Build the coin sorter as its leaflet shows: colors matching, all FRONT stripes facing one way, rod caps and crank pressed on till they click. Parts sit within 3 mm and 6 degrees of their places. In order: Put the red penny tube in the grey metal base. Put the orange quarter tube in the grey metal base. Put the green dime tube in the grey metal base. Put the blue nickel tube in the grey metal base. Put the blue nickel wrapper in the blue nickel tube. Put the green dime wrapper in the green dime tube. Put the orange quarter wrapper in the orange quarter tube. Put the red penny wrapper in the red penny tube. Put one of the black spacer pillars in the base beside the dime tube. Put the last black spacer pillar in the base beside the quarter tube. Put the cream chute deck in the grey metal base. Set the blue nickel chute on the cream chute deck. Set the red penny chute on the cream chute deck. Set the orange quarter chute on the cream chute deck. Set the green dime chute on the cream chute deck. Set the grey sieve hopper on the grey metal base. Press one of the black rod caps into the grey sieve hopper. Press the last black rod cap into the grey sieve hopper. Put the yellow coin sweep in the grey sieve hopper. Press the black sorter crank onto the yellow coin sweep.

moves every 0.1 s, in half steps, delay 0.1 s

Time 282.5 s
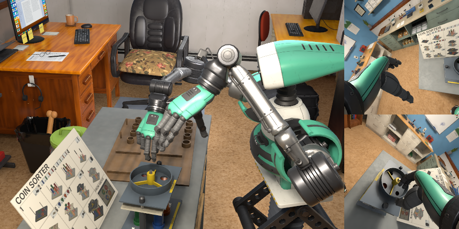C526 R489682549496600500475499403036t514521625i524572626m506572625r490540566l478539559e526648653 L507620467500600500593500537096t515512623i521394624m504394625r487393622l472396602e581631440

R513518614500498497500
R513520614500498497500e567520579
R511518615e572518573
R511520615502496499500e577514566
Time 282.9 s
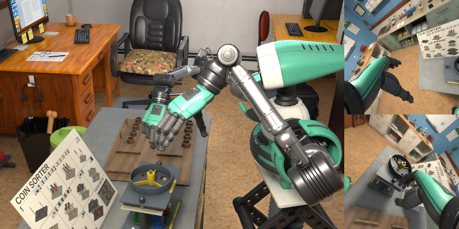C526 R491686572497600500476499403036t514521625i524572626m506572625r490540566l478539559e540653670 L507621467500600500593500537096t515512623i521394624m504394625r487393622l472396602e581631440

R511520615e578516557
R513520614500498497500e580516551
R513524614
R513522614500498497500
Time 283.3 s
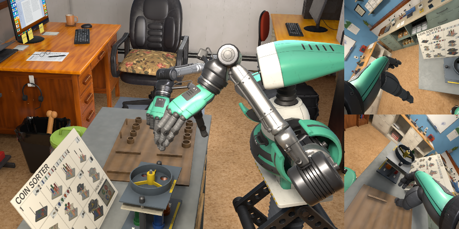C526 R493690596497600499478499403036t514521625i524572626m506572625r490540566l478539559e557656681 L508621467500600500593500537096t515512623i521394624m504394625r487393622l472396602e581630440

R513524614
R512524612502498499500
R512526612502498499500
R512526612502498499500
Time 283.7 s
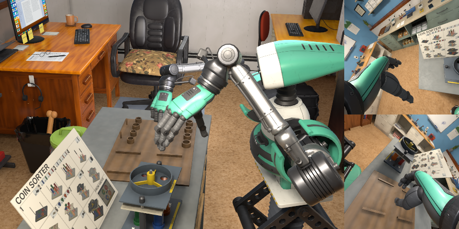C526 R495694617498600499479499402036t514521625i524572626m506572625r490540566l478539559e569657685 L507620467500600500593500537096t515512623i521394624m504394625r487393622l472396602e581631440

R512526612502498499500
R513528611502498499500
R513530611502498499500e533506506
R512532609500498497500e524508504
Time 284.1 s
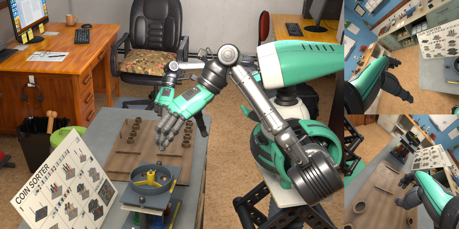C526 R498701643498600499480499402036t514521625i524572626m506572625r490540566l478539559e582657688 L507620467500600500593500537096t515512623i521394624m504394625r487393622l472396602e581631440

R512532609
R512530609502498499500
R512532609
R512532609502498499500
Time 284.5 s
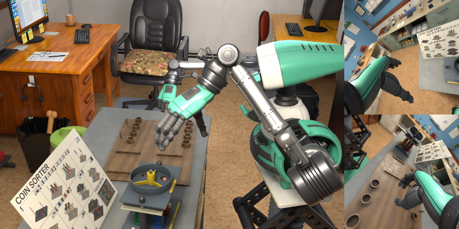C526 R500706663499600499481499402036t514521625i524572626m506572625r490540566l478539559e584658688 L507620467500600500593500537096t515512623i521394624m504394625r487393622l472396602e581631440

R512532609502498499500
R511532608502498499500
R511534605502498499500
R509544586
